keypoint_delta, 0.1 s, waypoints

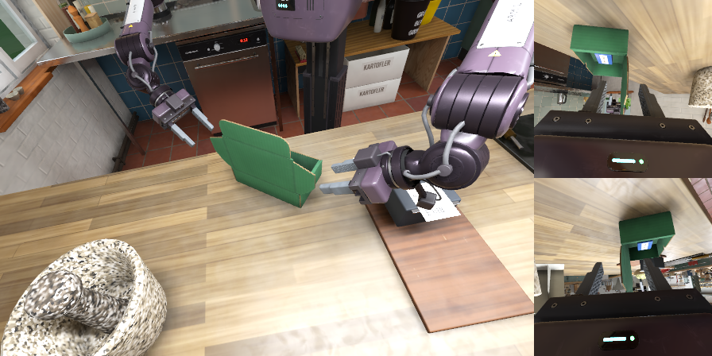R -245 423 534, 63 62 -47, 62 -4 78, 63. L 82 405 325, -68 60 42, -53 0 -85, 50. Base. Camera 566, -10 76 64, 99 13 0

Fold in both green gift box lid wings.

R481502471510493500505496504 L475507504498497502498496502 B500500500
